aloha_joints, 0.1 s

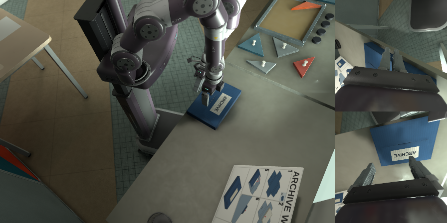R joints -18 40 14 121 1 5 35, 357 -95 174, 0 0 -100, 32 95 0, 94. L joints -12 73 17 110 -70 -39 58, 265 11 45, -19 -56 -81, 24 77 -59, 12. Torso joints 935. Base. Camera 421 -655 1029, -24 44 -87, 95 30 -11
[-0.209, 1.274, 0.293, 1.922, -1.228, -0.675, 1.012, 0.13, -0.308, 0.703, 0.245, 2.109, 0.015, 0.082, 0.617, 1.00, 0.935, 0.000, 0.000, 0.000]

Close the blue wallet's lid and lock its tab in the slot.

[-0.124, 1.161, 0.314, 2.040, -1.266, -0.654, 0.960, 0.55, -0.308, 0.703, 0.245, 2.109, 0.014, 0.082, 0.618, 1.00, 0.935, 0.000, 0.000, 0.000]
